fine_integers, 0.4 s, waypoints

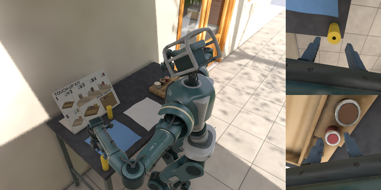R 327 -550 83, 0 1 -100, 92 39 1, 47. L 367 383 138, 0 0 -100, -91 41 -1, 57. Base. Camera -103 901 1014, 33 -73 -60, -91 -41 -1
32664,-55015,8273,-17312,-26210,-131,4657,36653,38315,13755,-17043,26389,-92,5698,0,0,0

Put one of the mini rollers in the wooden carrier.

34739,-49611,13695,-17316,-26207,-127,5658,36647,38315,13758,-17045,26385,-87,5698,0,5,2
